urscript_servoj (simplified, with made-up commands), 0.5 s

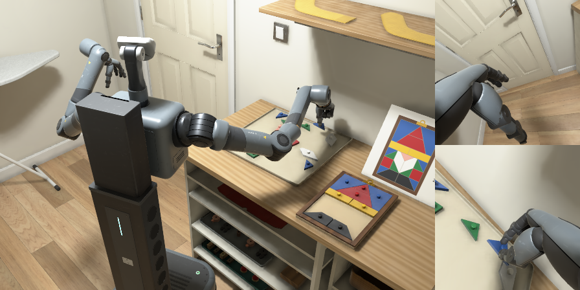R joints 36 56 -14 70 51 -65 10, 685 -513 79, 0 -1 -100, 99 -13 0, 2, tips 17 32 123, 24 57 125, 6 44 70, -13 41 63. L joints 8 49 31 131 58 -108 16, 451 427 227, 0 0 -100, -100 0 0, 96, tips 17 13 122, 29 -106 123, 6 -107 125, -18 -107 121. Torso joints 575. Base. Camera -999 -796 1105, 74 36 -57, 42 -91 -3
right: servoj([0.6280, 0.9723, -0.2438, 1.2247, 0.8919, -1.1415, 0.1756])
right: rq_move(250)
right: set_thumb([0.017, 0.032, 0.123])
right: set_index([0.024, 0.057, 0.125])
right: set_middle([0.006, 0.044, 0.070])
right: set_ring([-0.013, 0.041, 0.063])
left: servoj([0.1320, 0.8524, 0.5412, 2.2837, 1.0083, -1.8883, 0.2766])
left: rq_move(0)
left: set_thumb([0.017, 0.013, 0.122])
left: set_index([0.029, -0.106, 0.123])
left: set_middle([0.006, -0.107, 0.125])
left: set_ring([-0.018, -0.107, 0.121])
set_torso([0.575])
set_base([0.000, 0.000, 0.0000])

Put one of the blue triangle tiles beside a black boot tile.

right: servoj([0.0529, 1.1730, 0.1489, 1.6638, 1.2131, -1.1510, -0.0484])
right: rq_move(255)
right: set_thumb([0.017, 0.034, 0.124])
right: set_index([0.024, 0.054, 0.124])
right: set_middle([0.006, 0.044, 0.071])
left: servoj([0.1342, 0.8539, 0.5409, 2.2828, 1.0092, -1.8893, 0.2774])
set_base([0.000, 0.000, -0.0003])
